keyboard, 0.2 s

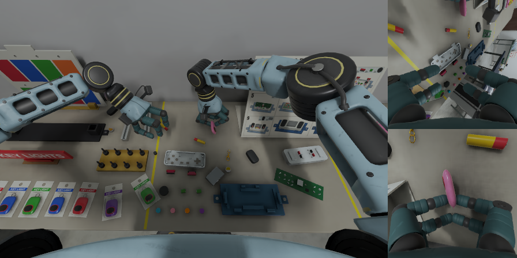R 83 536 383, 27 95 -17, -93 30 21, 7, tips 19 -12 108, 19 11 108, -19 6 108, -19 -6 108. L -98 433 274, 64 71 -29, 64 -71 -29, 38, tips 19 27 111, 19 -27 111, -19 -27 111, -19 27 111. Base. Head 0 56. Camera 1322, 0 83 56, 100 0 0

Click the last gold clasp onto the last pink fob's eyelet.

R> f1 x7 L> x1
